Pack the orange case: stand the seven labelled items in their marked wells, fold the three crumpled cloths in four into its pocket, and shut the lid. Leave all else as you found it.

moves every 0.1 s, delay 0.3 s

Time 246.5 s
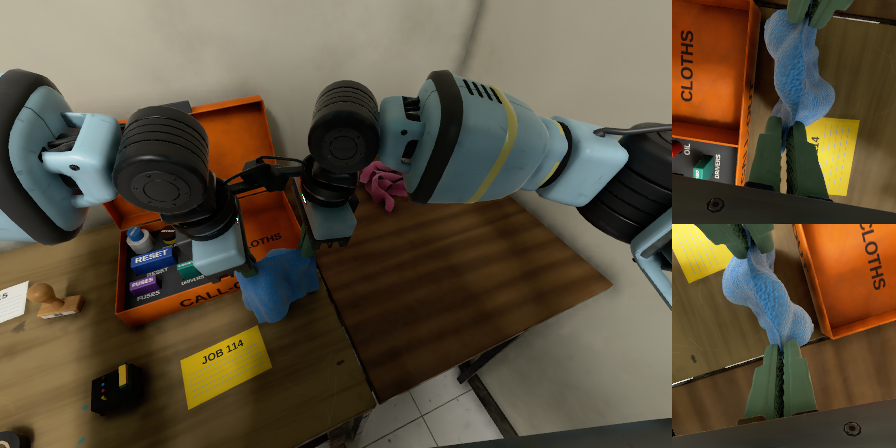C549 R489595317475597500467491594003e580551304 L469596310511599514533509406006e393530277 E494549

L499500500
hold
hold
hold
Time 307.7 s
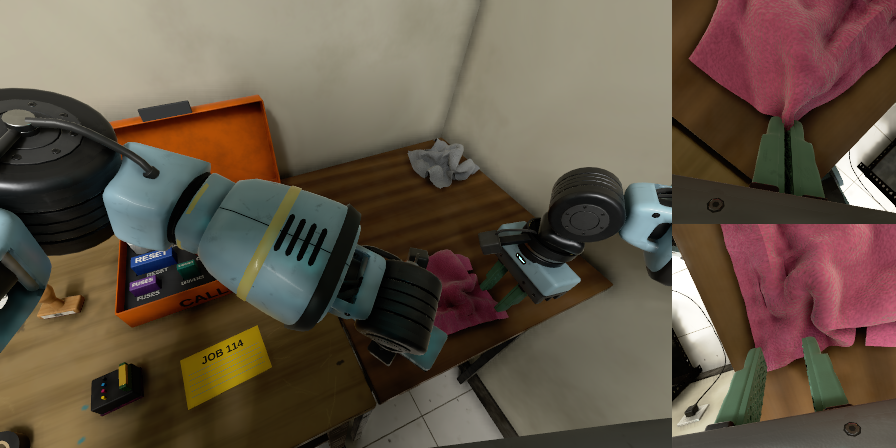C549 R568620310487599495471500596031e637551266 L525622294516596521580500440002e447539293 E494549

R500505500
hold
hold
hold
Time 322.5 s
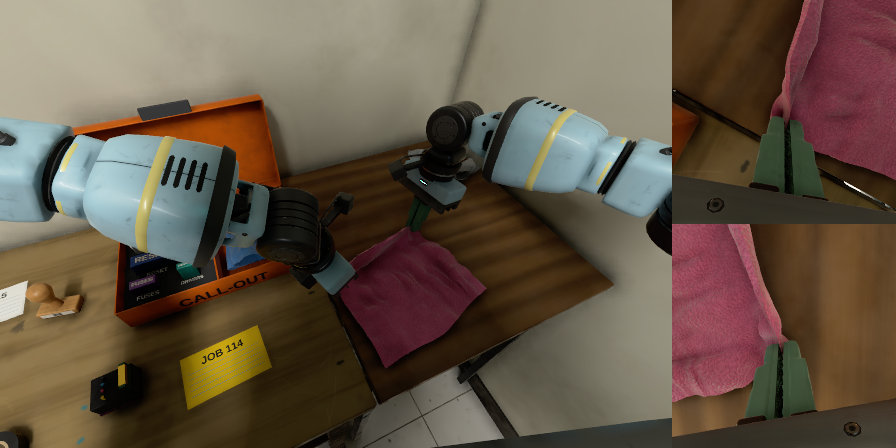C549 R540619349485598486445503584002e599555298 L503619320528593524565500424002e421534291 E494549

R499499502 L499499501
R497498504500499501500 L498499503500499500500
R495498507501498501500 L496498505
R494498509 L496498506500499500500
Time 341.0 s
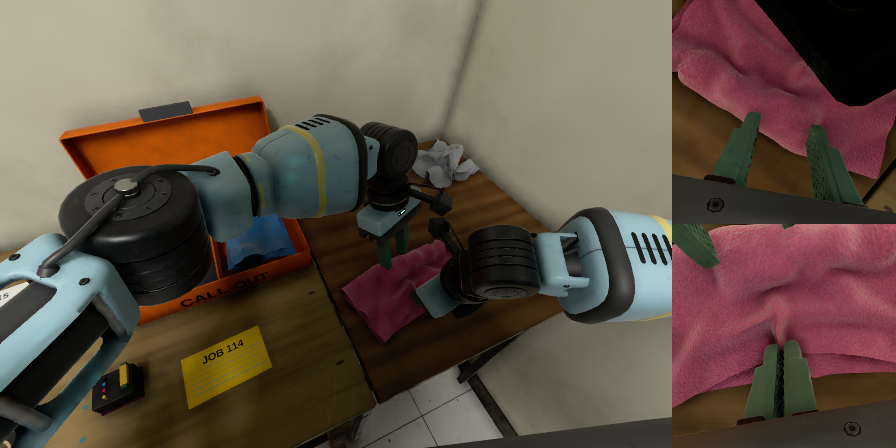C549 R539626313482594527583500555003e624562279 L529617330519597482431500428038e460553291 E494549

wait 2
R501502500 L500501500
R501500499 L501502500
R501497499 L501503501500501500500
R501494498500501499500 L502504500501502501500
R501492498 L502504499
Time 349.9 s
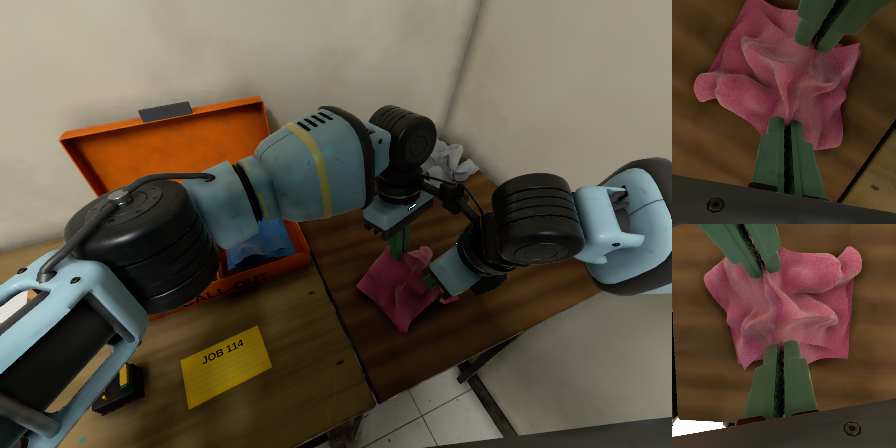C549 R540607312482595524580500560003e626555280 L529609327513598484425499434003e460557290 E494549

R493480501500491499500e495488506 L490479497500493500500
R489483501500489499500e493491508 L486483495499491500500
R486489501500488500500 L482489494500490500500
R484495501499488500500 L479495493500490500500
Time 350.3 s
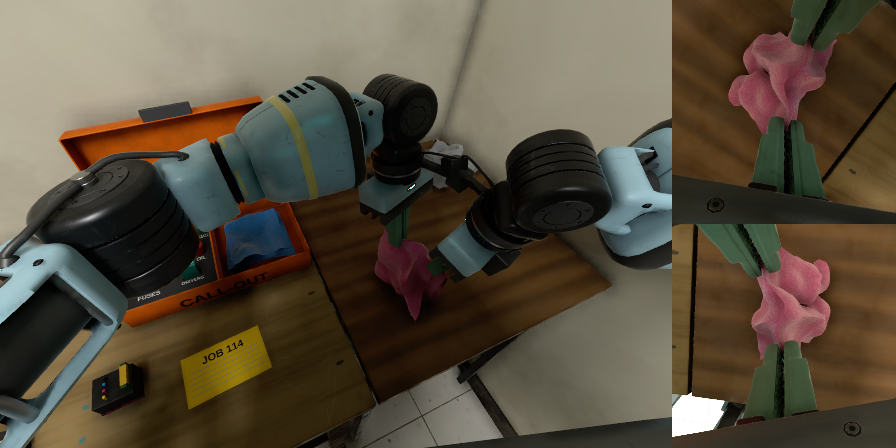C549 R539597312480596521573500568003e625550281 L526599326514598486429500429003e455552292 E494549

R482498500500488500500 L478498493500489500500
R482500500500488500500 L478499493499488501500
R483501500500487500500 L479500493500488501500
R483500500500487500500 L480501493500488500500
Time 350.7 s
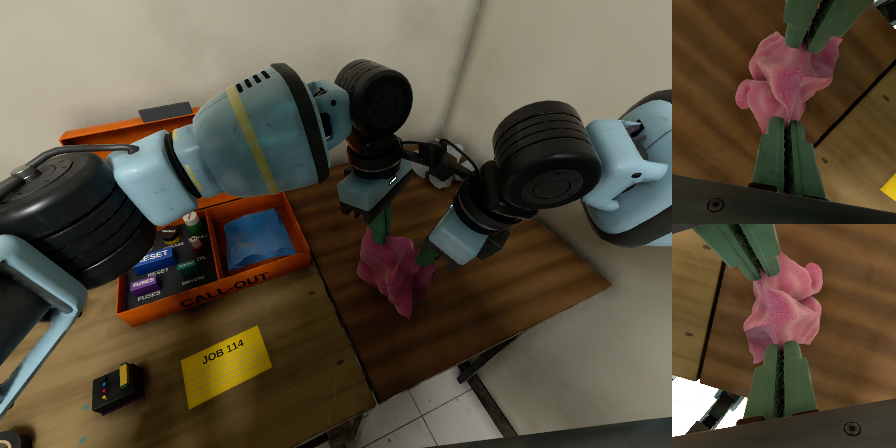C549 R532593312477596517560500580003e621547285 L518595323516598488440500420003e444552293 E494549

R483500500500487500500 L479501493500487500500
R483500500500487499500 L478500493500487501500
R483501501501487499500 L479500493500487501500e475499496
R482501501501487500500 L479500493500487500500
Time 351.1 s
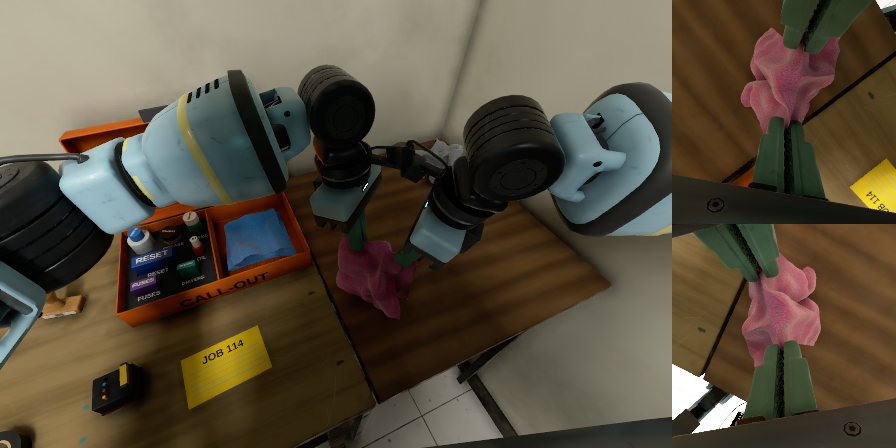C549 R525593312474596512544500590003e615548289 L509595320518598491456500410003e432553293 E494549

R482501500500487500500e485498509 L479500493501487500500
R481500500500488500500 L479500493501487501500
R480501500501488499500 L479501492500488501500
R480502500501487499500 L479502492500488501500
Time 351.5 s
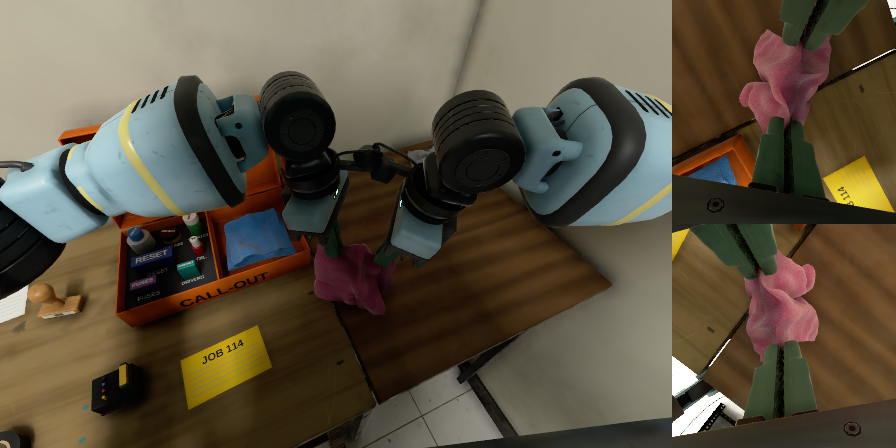C549 R517593312473596507525499597003e609548294 L500594316518598496475500403003e421554291 E494549

R480501501501487499500 L479501492501487501500
R480501501502487500500 L479501492502487501500
R479502501502488500500 L478501493502487500500
R478502502502488500500 L478501495502487500500
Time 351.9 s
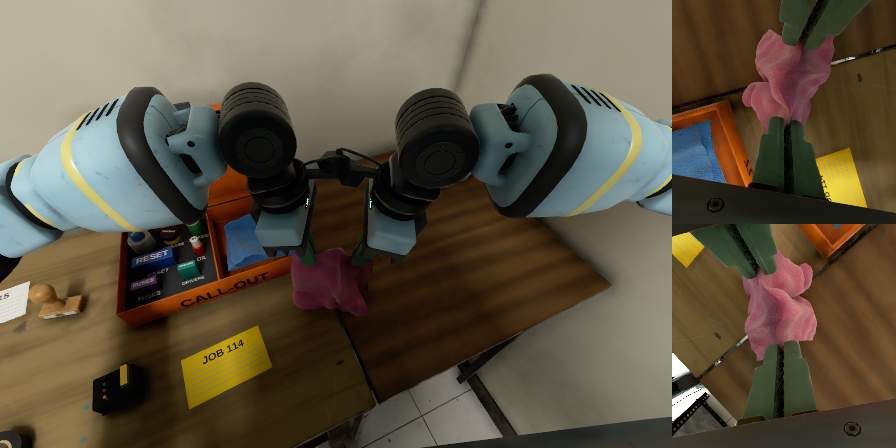C549 R508594312473596503506498600003e601548298 L491595313518598500494501400003e411555288 E494549

R477502504502487499500 L477502496501488501500
R477501506503487499500 L478502497502488501500
R478501507503488500500 L478502499502488501500
R478502507503489500500e479497505 L479501500502488501500
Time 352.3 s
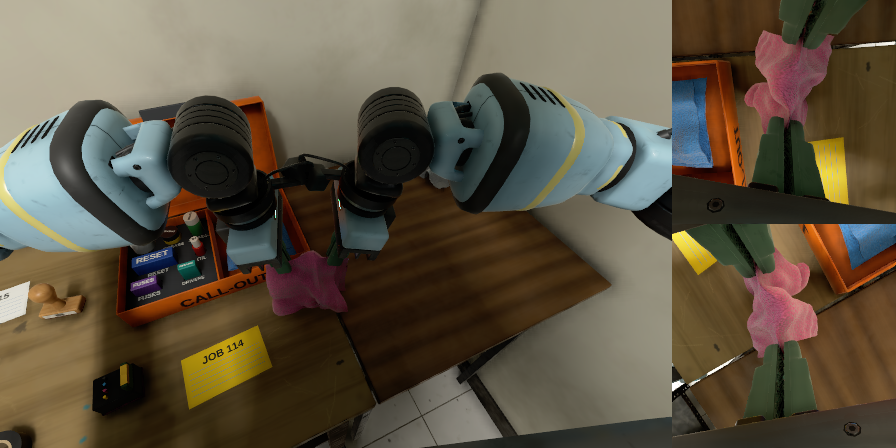C549 R499594313473596501487496599003e592549302 L481596310517598507514504401003e402555283 E494549

R480502507503490500500 L481501500502489501500e485495491
R482501506503491500500 L483501500502491501500e486497491
R487501505502494500500 L487501500502494501500e490499493
R492501504501496500500 L491501500501496501500
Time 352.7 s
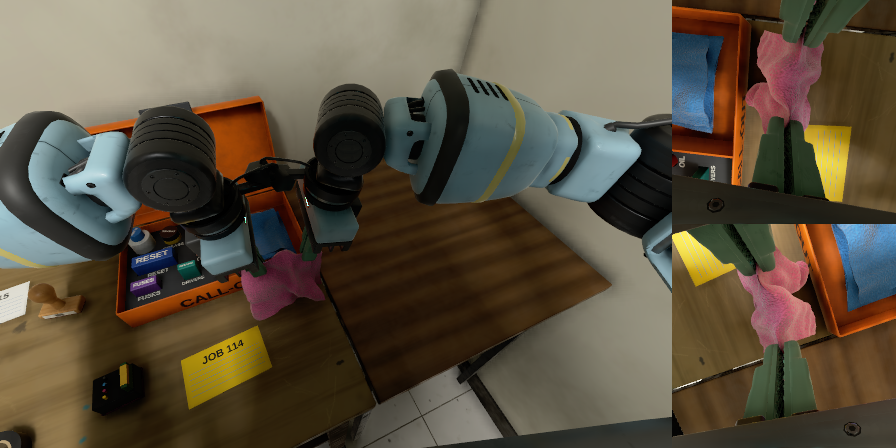C549 R489595315474597499469492595003e581549304 L472596310514598512531508405003e394556279 E494549

R496501502501498500500 L496500500
L498499500500499500500
hold
hold
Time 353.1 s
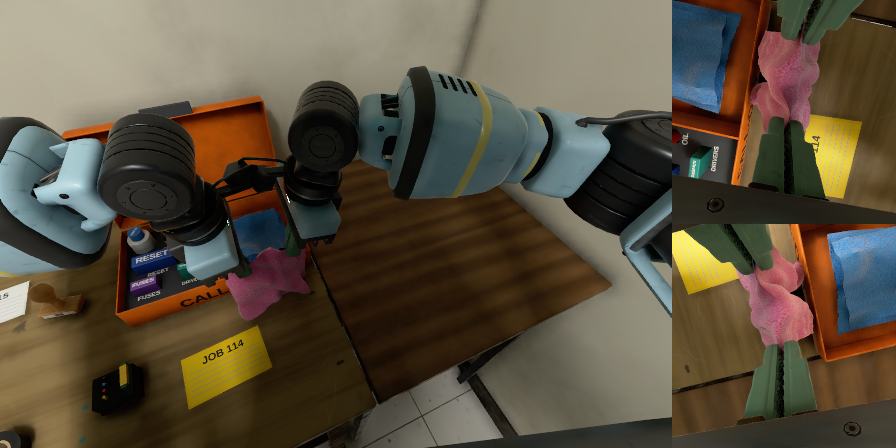C549 R484595317474596499461490592003e575548305 L467597310511598516539510408003e390555276 E494549

L500500500
hold
hold
hold
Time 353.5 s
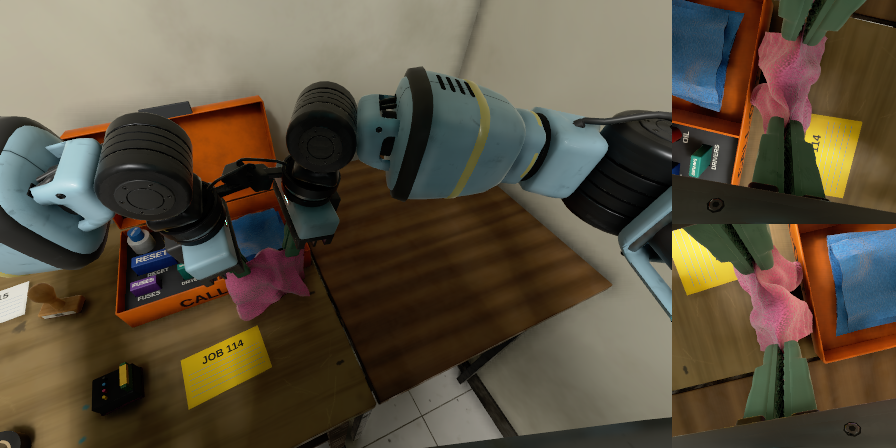C549 R483595317473596500461489591003e575548305 L467596310512598516539510409003e389554276 E494549

hold
hold
hold
hold
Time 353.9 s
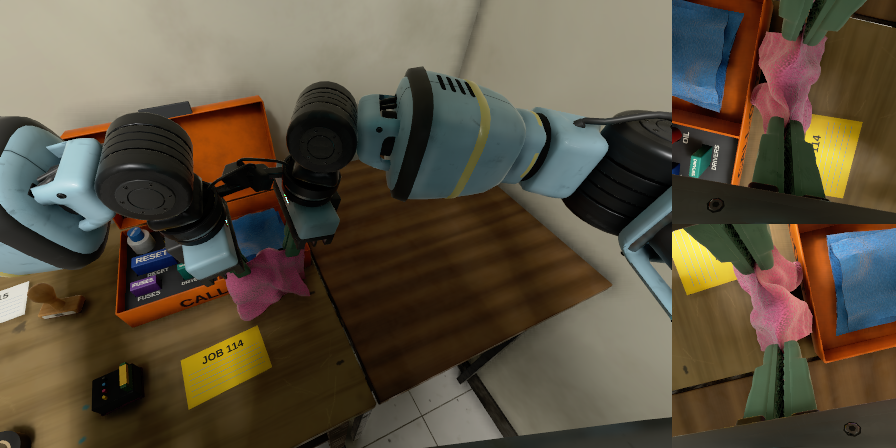C549 R483595317473596500461490592003e575548305 L467596310512598516539510409003e389554276 E494549

hold
R500502503 L498502502501500500500
R498504506501500500500 L497504505
R496508509502500500500 L495506509502500501500
R495510511503500500500 L494508512503500501500
R495510512503500501500 L494509512502500501500
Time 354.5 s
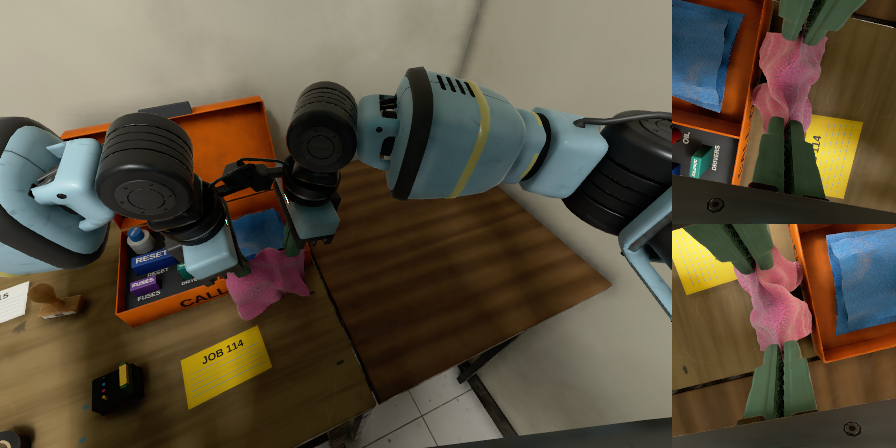C549 R483595318473596500461490592003e575549305 L467597310512598516539511409003e389555275 E494549

R495509513 L494509512502500501500
R496510513502500500500 L495510512502500501500
R495510513502500500500 L494510513
R495510513502500501500 L494509513502500501500
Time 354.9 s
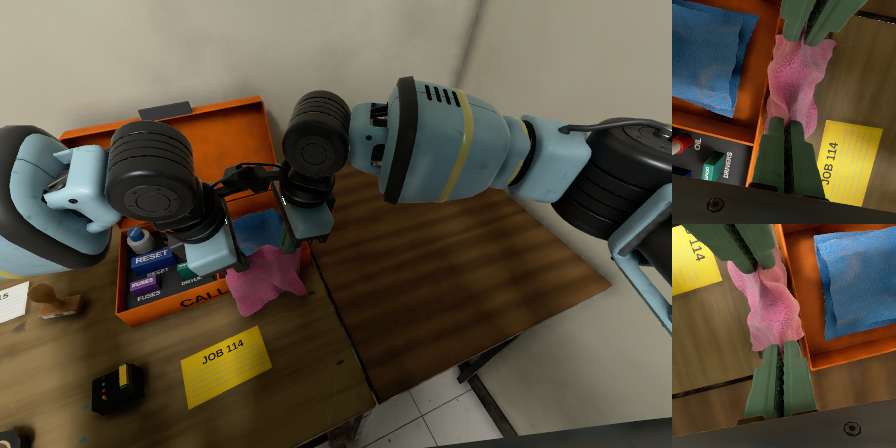C549 R481599322472596503461486591003e573551305 L465600315511598519539514409003e389556275 E494549

R495510513502500501500 L494509513
R495509514502500500500 L494509513502500501500
R495508514503500500500 L494508513502500501500
R495507514 L494507514502500501500
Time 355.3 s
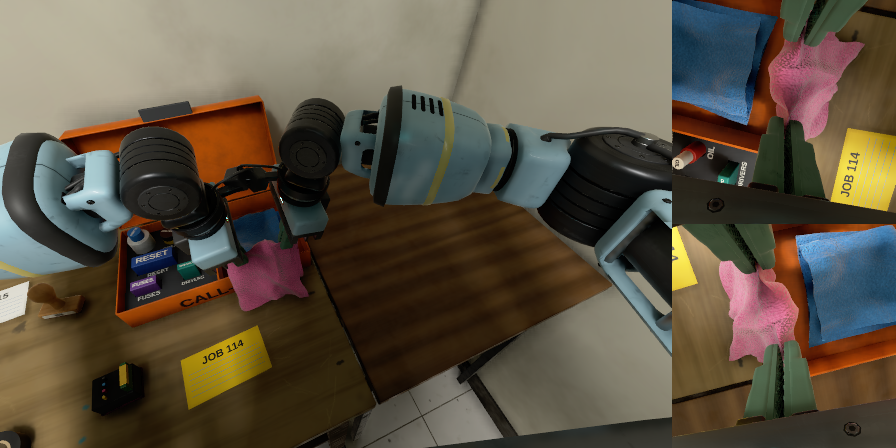C549 R479603327471596504461484591003e570553305 L462604320510597521539516409003e389558274 E494549

R495507515502500501500 L494506514502500501500
R495506516503500501500 L493506514502500501500
R494505516503500501500 L493505515503499501500
R494505515503500501500e491499500 L493505515503499501500
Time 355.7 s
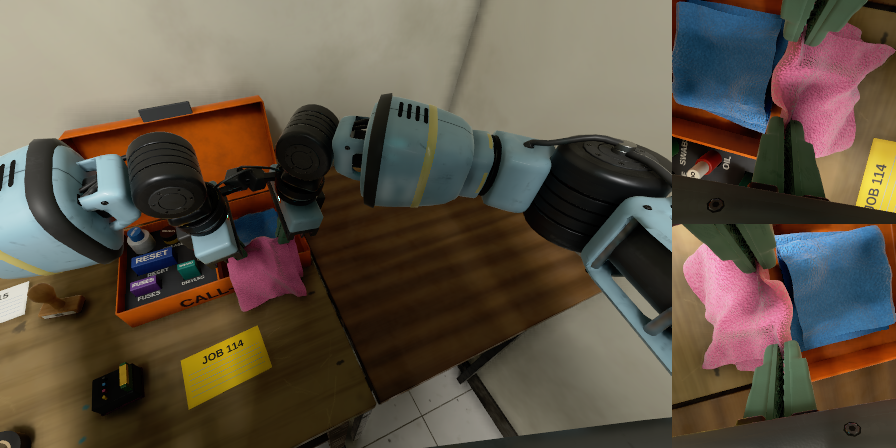C549 R476607333471595507461482590003e567555305 L460607326509597524538519410003e389559274 E494549

R495505515503500501500 L493506514502500501500
R494505516503500501500 L493506514502500502500
R494507515503500500500 L493506515503500502500
R495506515504500500500 L493506515503500501500
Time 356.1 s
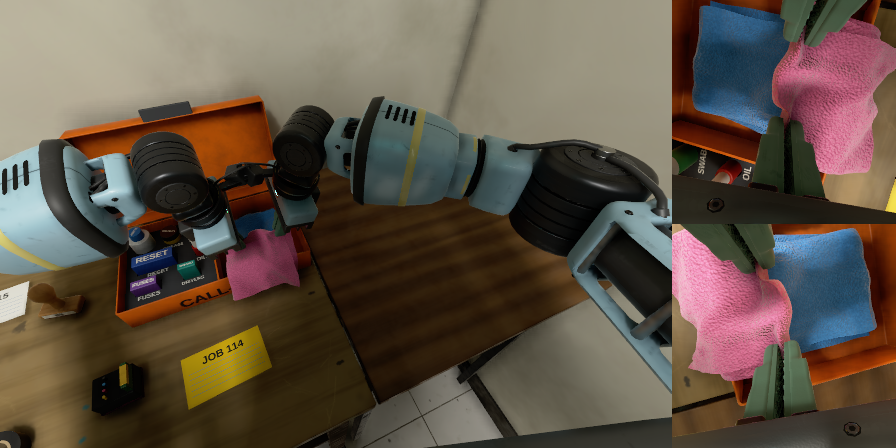C549 R474609339469595510462478590003e563556305 L457610332507596527539523411003e390560275 E494549

R495506515503500501500 L493506514503500501500
R495507515503500501500 L493506514503500501500e501499501
R495507516503501501500 L493506514503500501500
R495507515503501501500 L493506514503500502500
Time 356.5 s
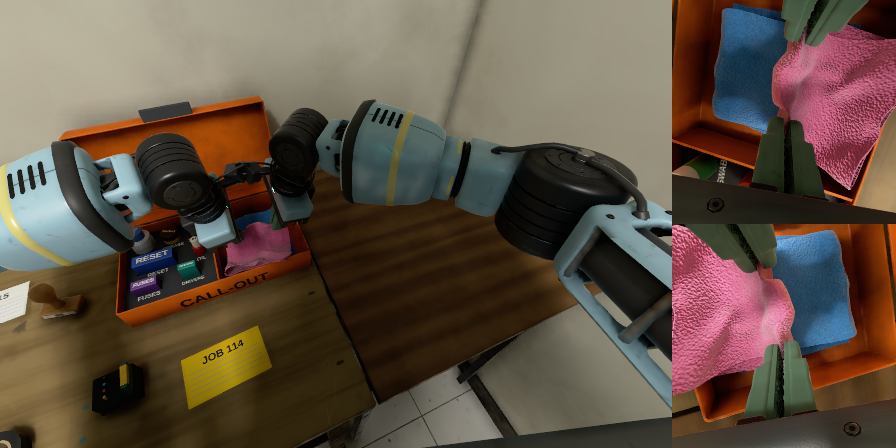C549 R471612345468594514461474589003e559557305 L454612339506595531538526411003e391561275 E494549

R495507515503500501500 L493507514
R495507515503500500500 L493507514502500501500
R495507515503501500500 L494507514502500501500
R496507513 L494507512502500501500
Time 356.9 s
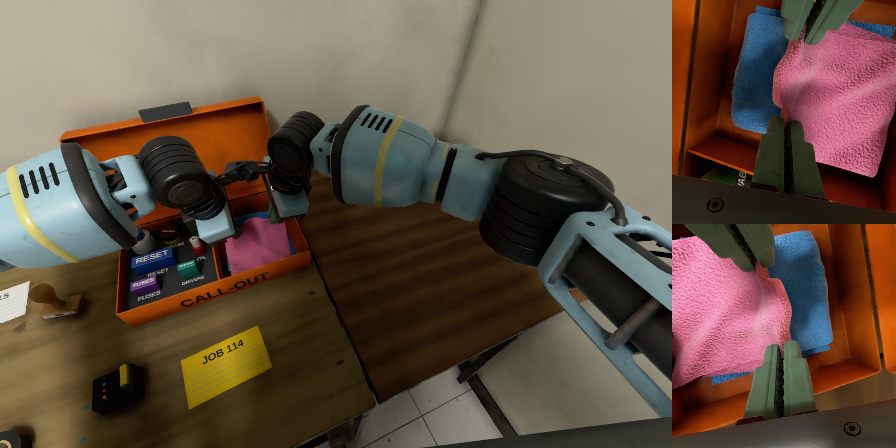C549 R468615351466593517462470588003e555559304 L452615345504594534538530412003e391562276 E494549

R497506512502500500500 L495506510502500501500
R498505509 L496505507
R499503507 L496504505
R500502504501500500500 L497502503
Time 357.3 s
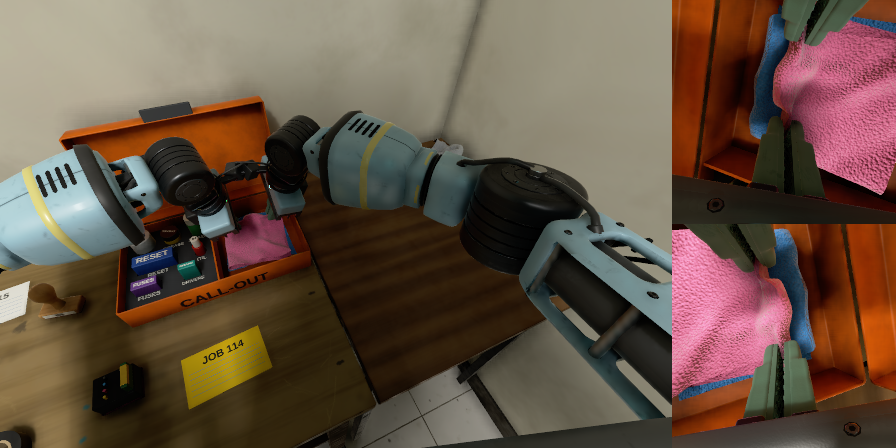C549 R466618357465592519463468587003e549561303 L450618350503593537537533413003e393563277 E494549

hold
hold
hold
L499500500
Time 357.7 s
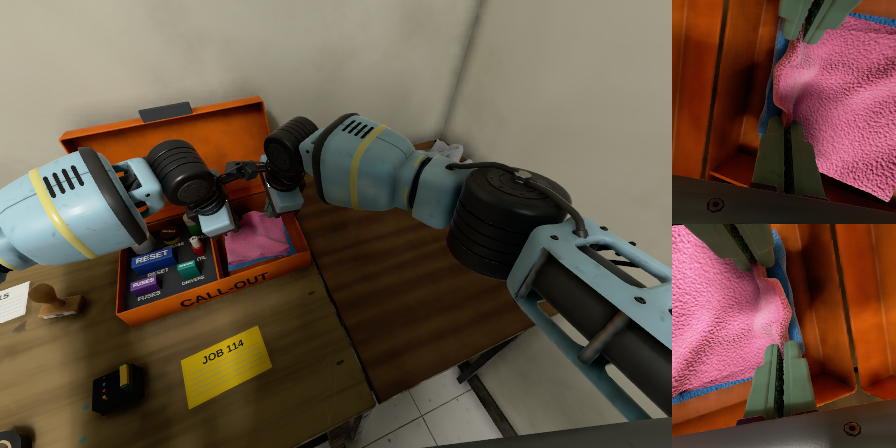C549 R465619359465591520462466586003e546561302 L448620353503593538537534413003e394564277 E494549

hold
R501500501500501500512 L499500500501500500512
hold
hold
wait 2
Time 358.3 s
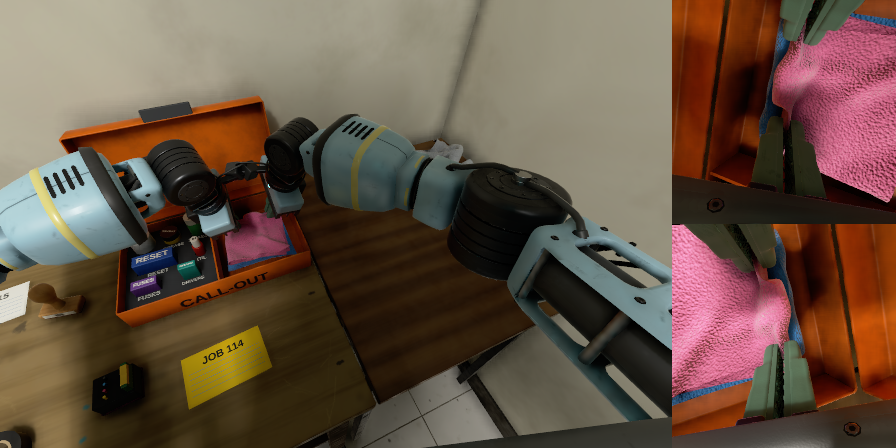C549 R465619360465591520463466586010e546562302 L448620353503592538537534414010e394564277 E494549

hold
R500500500
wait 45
R498500504501500500500 L498500504500500501500
R496500508502500500500 L496500508501499501500
R494496511503500501500 L495497511502499501500
R494491511503500501500 L495493511502500501500
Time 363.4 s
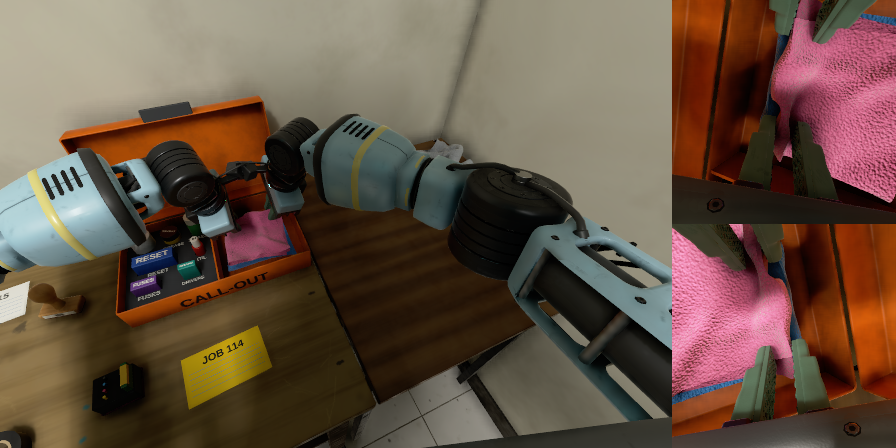C549 R465619360465591521463466587015e546562302 L448620353503592538537535414015e393564277 E494549

R497485508 L497487507
R500481502 L499483500
R503480498 L500481496499500500500
R505482495499500499500e511488505 L501482494498500500500
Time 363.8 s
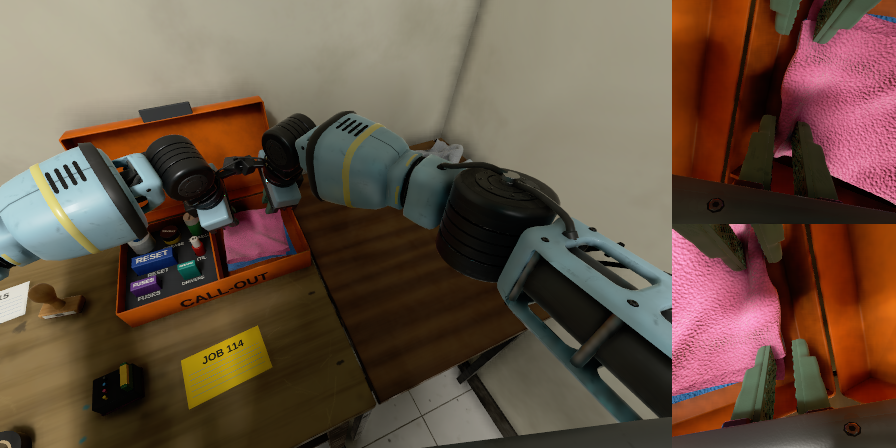C549 R463617364464590524463463585015e542561301 L446618357501591540537537415015e395563278 E494549

R508484493497500499500e511488505 L501485491497500500500e496489500
R510485491496500498500 L502486488497499500500
R510486489496500498500 L503485486496499499500
R510486489496500498500 L503486486495500499500
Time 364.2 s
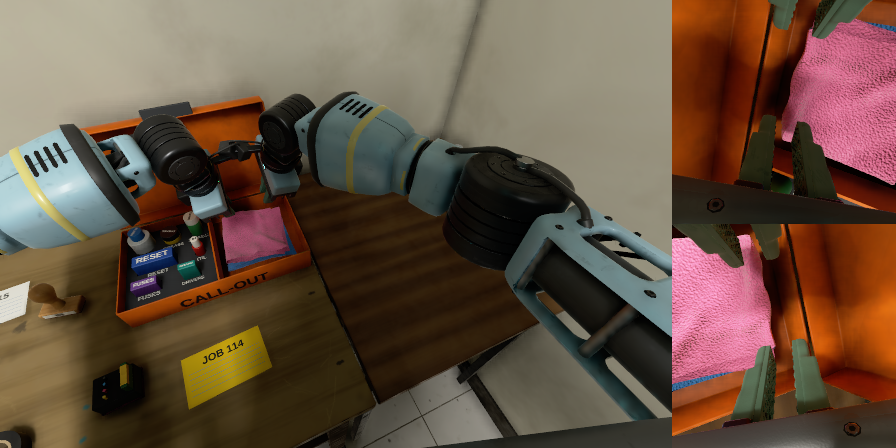C549 R464609363464590524463463585015e545556302 L446611356501592539537536414015e394560278 E494549

R511486489496500498500 L502486486496500499500
R510486490496500498500 L503487486496500499500
R509488491497500498500 L502488488496500500500
R508490491497500499500 L502489490496500500500
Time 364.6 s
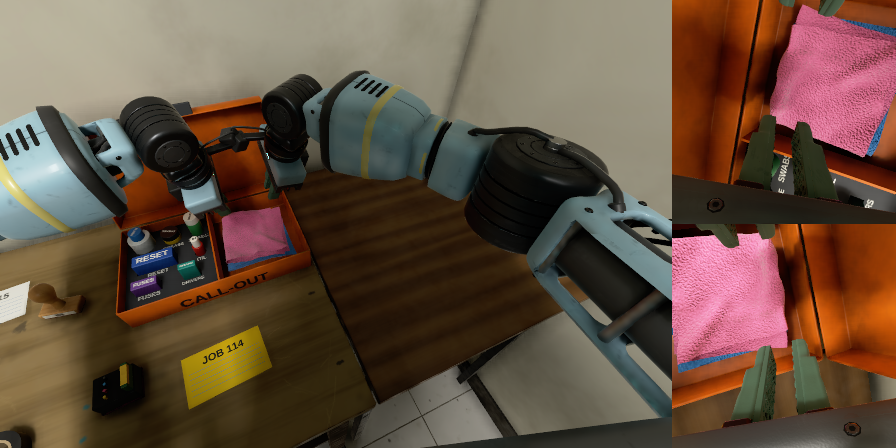C549 R468603359467593519462469587015e550552304 L447604350502594534538531413015e392556277 E494549

R506492493498500499500 L502492492
R504494496498500499500 L501494494498499499500
R502497498
hold
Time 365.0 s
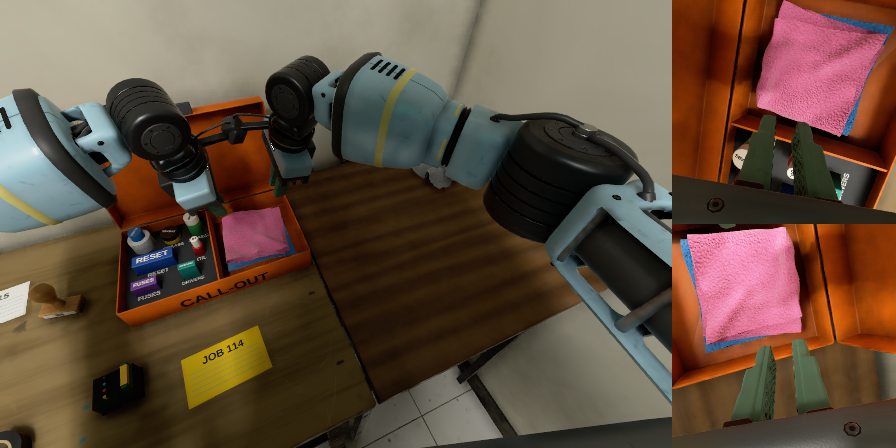C549 R473598355469594514462474589015e555550305 L448599345503596529538526411015e391554277 E494549

hold
hold
R508500502499504501517
R519501505498509501500
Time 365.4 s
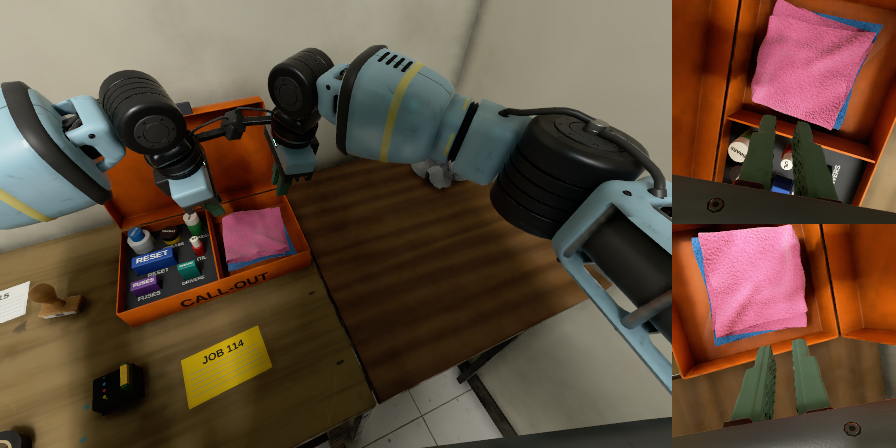C549 R474596354470595513461476589015e556549305 L448597343503596527539524411015e391553277 E494549

R529502508498512501500e525499502
R534502509497514502500e530499501
R538501510496516503500
R539502510496516503500
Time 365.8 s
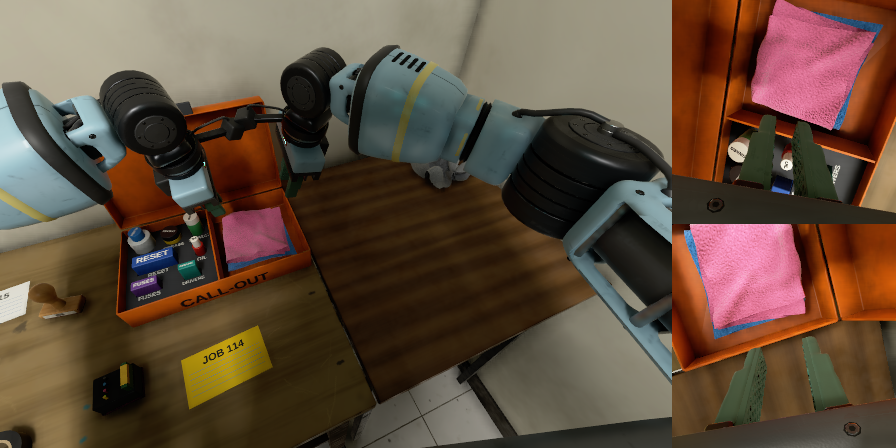C549 R479596355470595514470477592032e559549306 L449598343503596527539524411015e391553277 E494549

R539502510496516502500
R539502510496517502500
R539503509496517502500
R539503510496516502500e526499495
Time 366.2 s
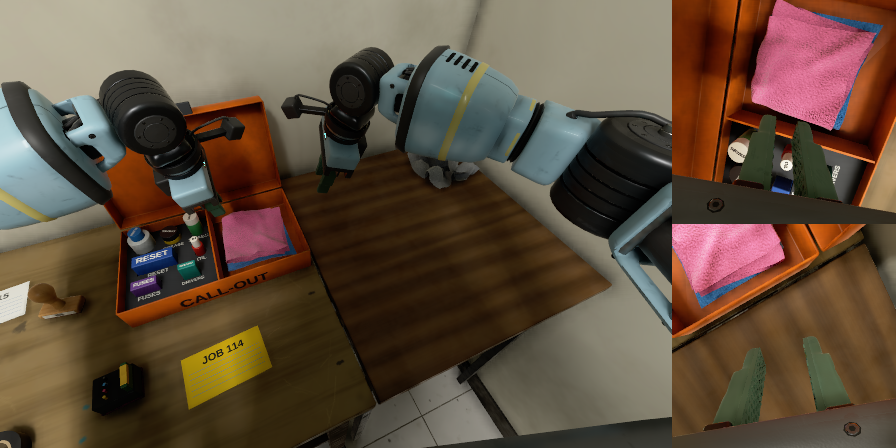C549 R495597360470594516493481598032e573550305 L448597343503596527539524411015e391553277 E494549

R539502510496516502500
R539501511497516502500
R538504512497516503500
R537505514497517503500
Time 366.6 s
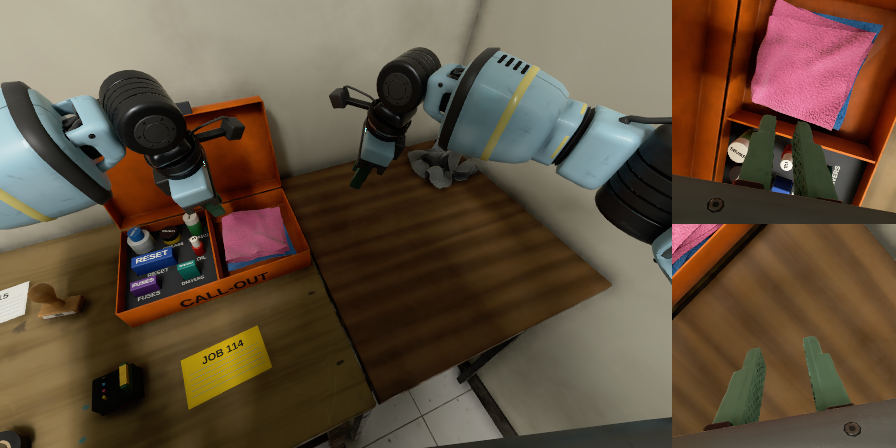C549 R512598364471594518518487598032e585550303 L448597343503596527539524411015e391553277 E494549

R536508516498517502500
R536510518499517502500
R535511519499517502500e510502495
R535511520500516502500e508502496
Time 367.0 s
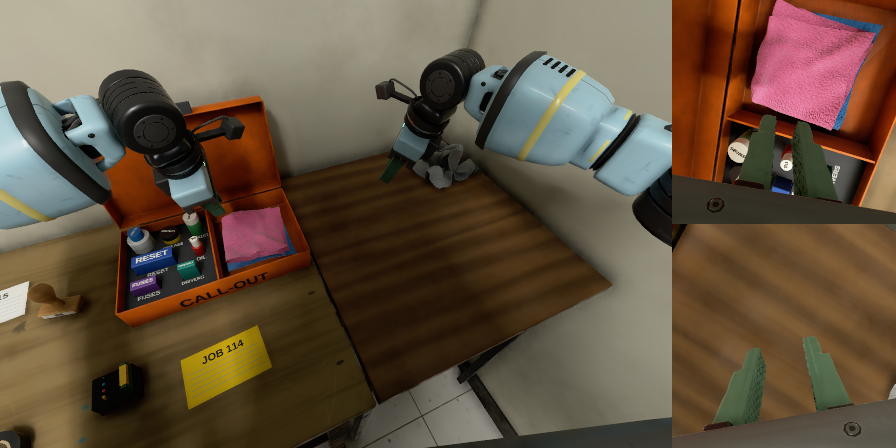C549 R529599370472594520543493590032e594552300 L448597343503596527539524411015e391553277 E494549

R535511520500516502500e506502497
R535512520500517502500
R534511520500517502500
R534511519500517502500
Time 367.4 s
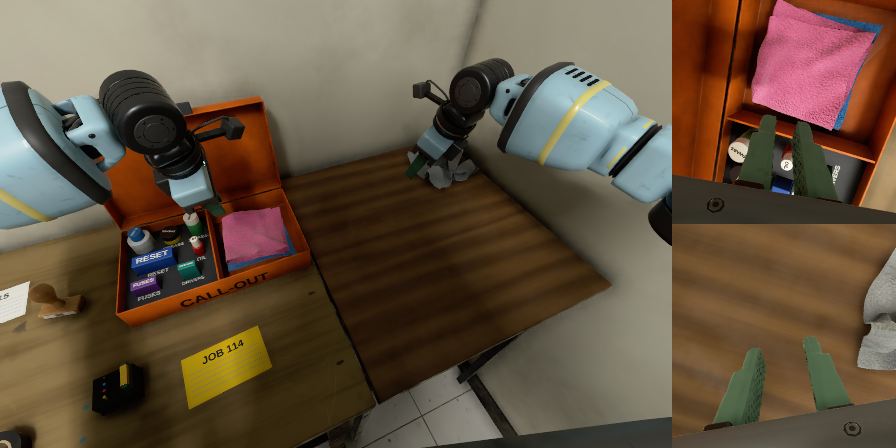C549 R544605379475593526564496577032e599553298 L448598343503596527539524411015e391553277 E494549

R531510518500515501500
R527509515500513501500
R520507511500510501500
R514504508500507501500
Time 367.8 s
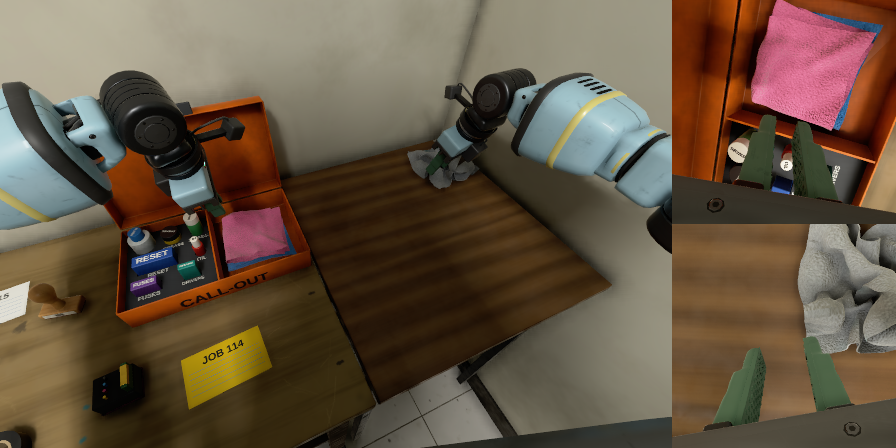C549 R559609387479593531581499558032e600556298 L448598343503596527539524411015e391553277 E494549

R507502504
hold
hold
hold
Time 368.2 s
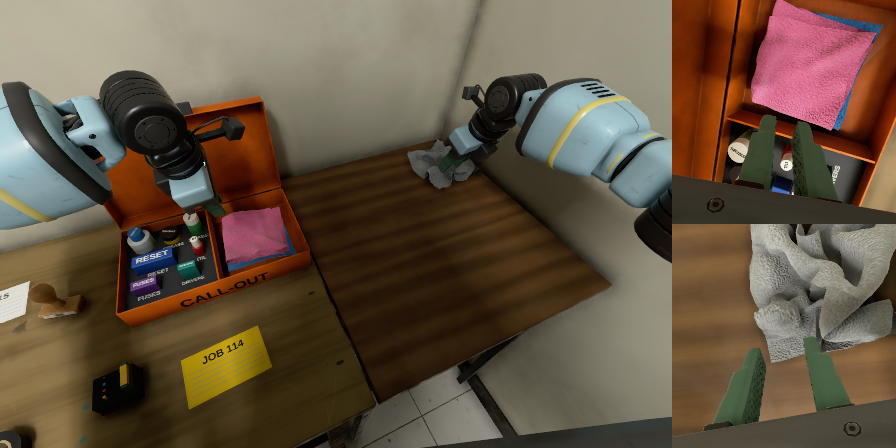C549 R567612392482593533588500547032e598557299 L448598343503596527539524411015e391553277 E494549

R500503500500500499493
R499506500500501499500
R498510499499501499500
R498512499499501499493
R499514499
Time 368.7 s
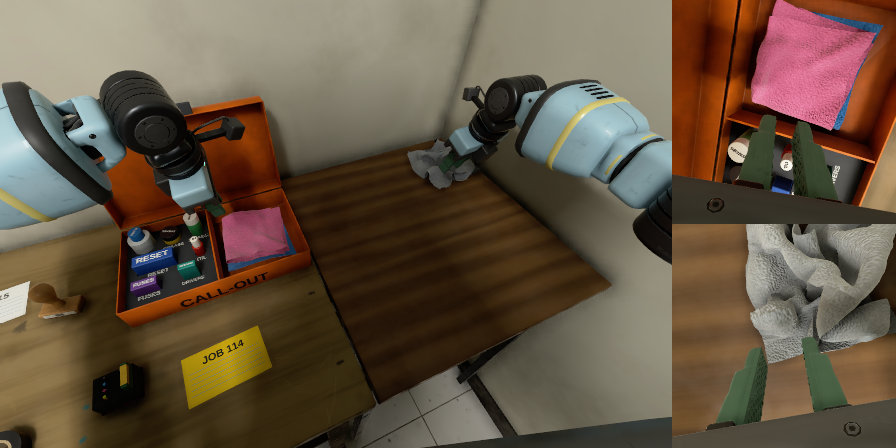C549 R567613392483593533588500547025e597557299 L448598343503596527539524411015e391553277 E494549

R500514499
R500513500
R500512501
R500510501
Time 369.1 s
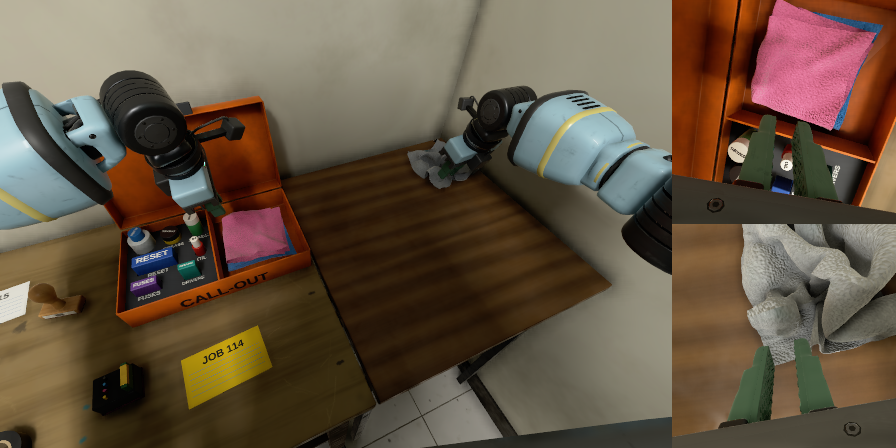C549 R566619391484593532589499546018e596559299 L449598343503596527539524411015e391553277 E494549

R500507500
hold
hold
hold
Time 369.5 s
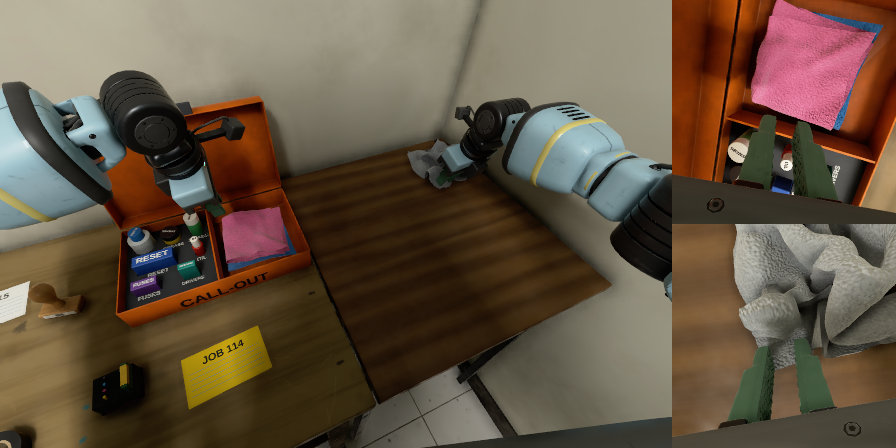C549 R566623391484593532589499546018e594562299 L449598343503596527539524411015e391553277 E494549

R500501500499500500503
R501501501499500501507
R501501501
R502502501500500500503
R501502500
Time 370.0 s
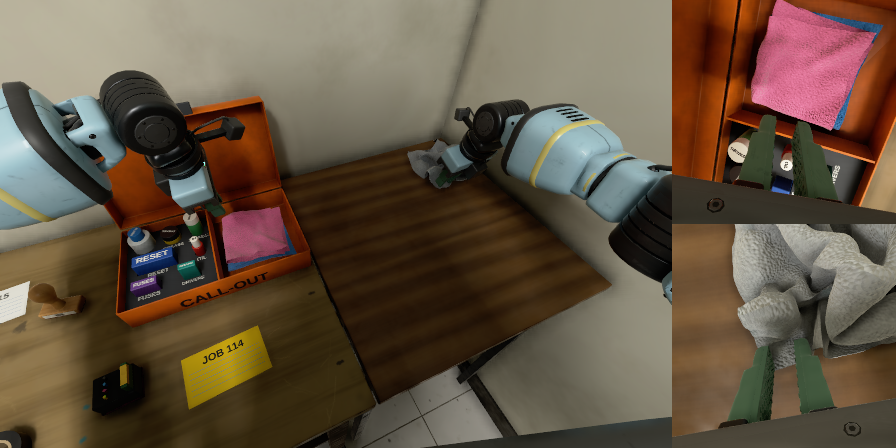C549 R567624391484593532589499546021e594562299 L448598343503596527539524411015e391553277 E494549

R501501500
hold
hold
hold
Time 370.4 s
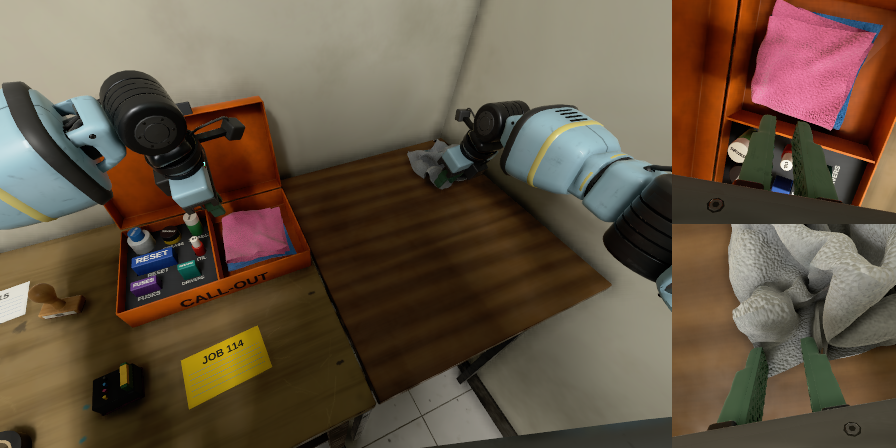C549 R567625392483593532589500546028e593563299 L448598343503596527539524411015e391553277 E494549

R500501500
R500503500
R500504500
R500503500
R500503500
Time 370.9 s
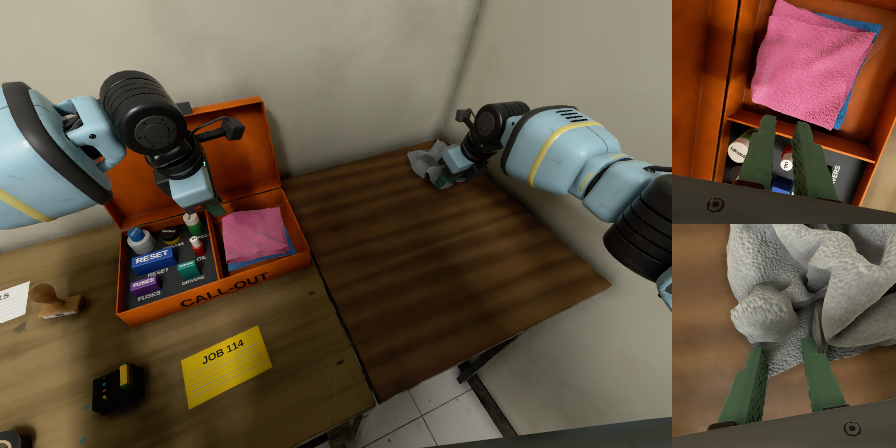C549 R567625392484593532589500546028e593563299 L448598343503596527539524411015e391553277 E494549

R500504500
R500504500
R500500500
hold
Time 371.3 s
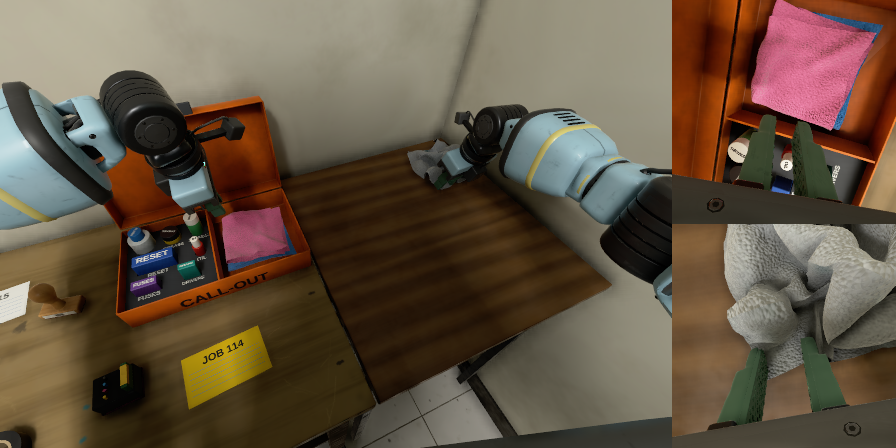C549 R567626392483593532589500546028e592563299 L448598343503596527539524411015e391553277 E494549

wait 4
R500500500500500500493
R500501500
R500502501
R499503501500500500504
hold
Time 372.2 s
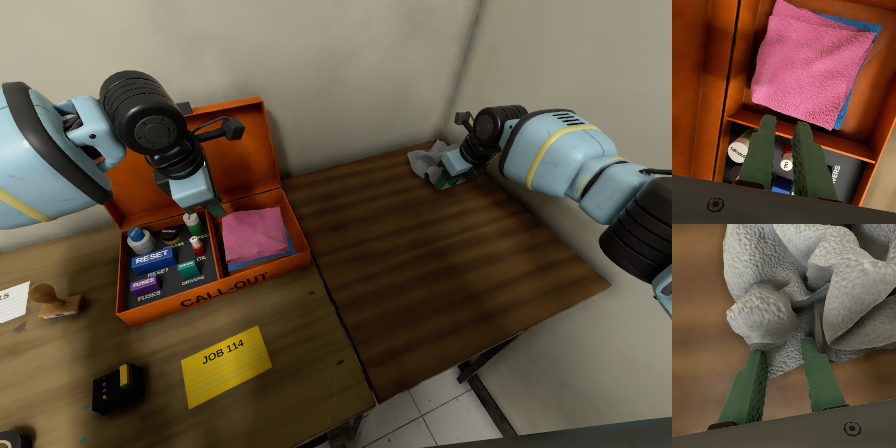C549 R567626392483593532589500546028e592564299 L448598343503596527539524411015e391553277 E494549

hold
R501504500500500500496
hold
hold
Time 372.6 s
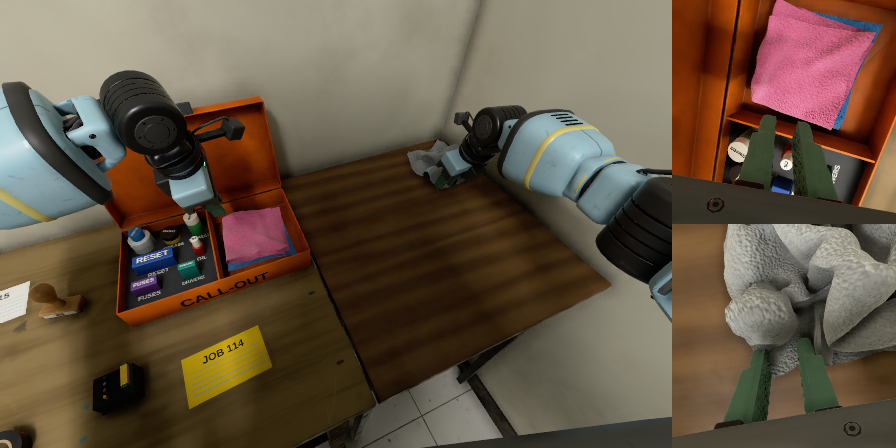C549 R567627392483593532589500546022e592564300 L449598343503596527539524411015e391553277 E494549

R500504500
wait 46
R500504500499500499493
hold
hold
R501504500500500500500
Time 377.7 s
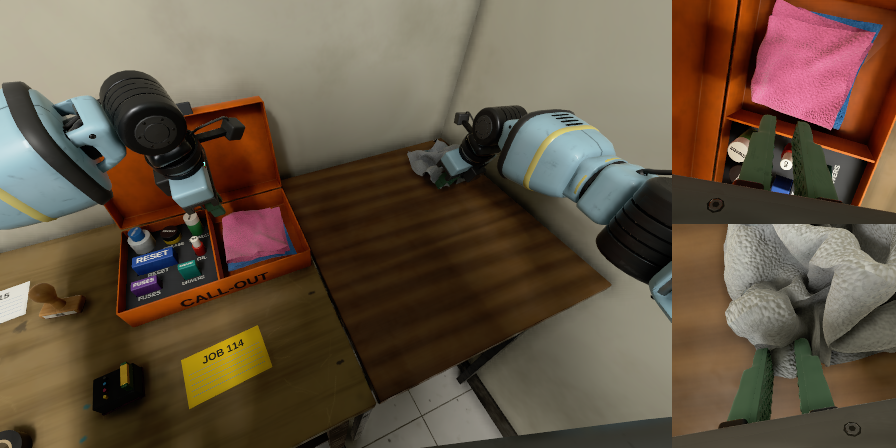C549 R567627392483593532589500546019e592564300 L449598343503596527539524411015e391553277 E494549

R501504500500500500496
hold
R501504500500500500497
hold
